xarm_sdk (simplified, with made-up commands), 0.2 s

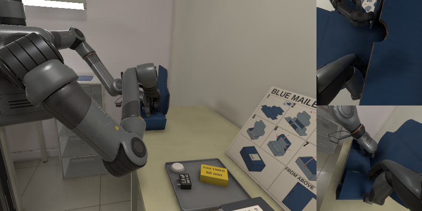R 497 8 87, -2 -3 -100, 73 69 -4, 43, tips 13 15 123, 26 73 124, 6 76 123, -13 40 67. L 603 176 38, 62 18 -76, -58 76 -29, 0, tips 10 -37 107, 24 -47 107, 6 -45 64, -14 -43 57. Base. Camera 74 -711 407, 52 79 -32, 84 -53 4
right.set_servo_cartesian([497.1, 8.4, 87.3, -178.0, 0.4, 133.3])
right.set_gripper_position(380)
right.move_thumb(13.0, 15.1, 122.7)
right.move_index(26.0, 73.3, 123.7)
right.move_middle(5.6, 75.7, 123.3)
right.move_ring(-13.1, 40.0, 67.3)
left.set_servo_cartesian([603.4, 175.8, 38.0, -159.2, 35.2, -130.1])
left.set_gripper_position(0)
left.move_thumb(10.4, -36.6, 106.8)
left.move_index(24.0, -47.1, 107.3)
left.move_middle(5.6, -44.9, 63.8)
left.move_ring(-13.6, -43.1, 56.7)
base.move(0.0, 0.0, 0.0)

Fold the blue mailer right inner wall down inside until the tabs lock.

right.set_servo_cartesian([500.8, 8.0, 85.5, -177.4, 0.2, 134.8])
right.set_gripper_position(396)
right.move_thumb(17.8, 17.2, 123.9)
right.move_index(27.0, 79.3, 124.7)
right.move_middle(5.6, 77.9, 125.6)
right.move_ring(-13.1, 40.3, 67.6)
left.set_servo_cartesian([607.1, 175.7, 34.9, -160.0, 35.1, -130.6])
left.move_thumb(20.5, -55.4, 96.8)
left.move_index(23.0, -29.4, 90.1)
left.move_middle(5.6, -45.0, 63.8)
left.move_ring(-13.5, -43.2, 56.7)
base.move(-0.1, 0.0, 0.0)
